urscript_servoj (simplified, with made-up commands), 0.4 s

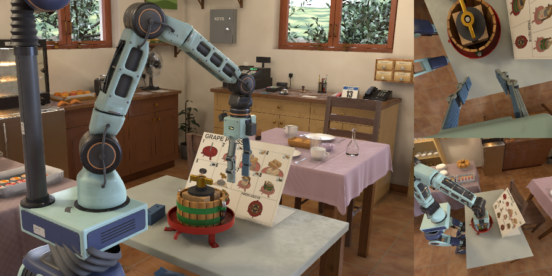R joints 36 15 10 111 -4 54 -114, 413 -197 244, 0 0 -100, 100 -1 0, 70. Torso joints 328. Base. Camera -727 -914 674, 78 58 -23, 60 -80 1
servoj([0.6278, 0.2668, 0.1792, 1.9339, -0.0614, 0.9438, -1.9831])
rq_move(126)
set_torso([0.328])
set_base([0.000, 0.000, 0.0000])

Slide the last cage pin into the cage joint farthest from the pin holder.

halt
